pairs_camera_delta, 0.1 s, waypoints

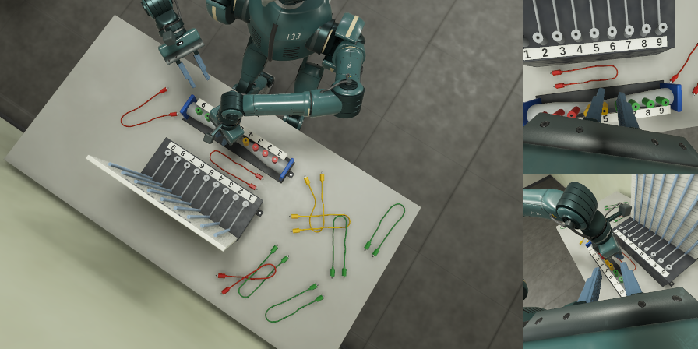R -175 -266 903, 40 76 52, -87 50 -6, 34. L -128 -118 1041, -24 30 92, -61 -78 10, 23. Base. Camera 1187, 0 -13 -99

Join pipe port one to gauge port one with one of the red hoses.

R: position x=+0 y=+0 z=-1 rotation rx=+0.0 ry=+0.0 rz=+0.0 | L: position x=-44 y=+15 z=+56 rotation rx=+6.3 ry=+6.5 rz=-9.6 | base forward=+0 left=-1 turn_left=+0.0
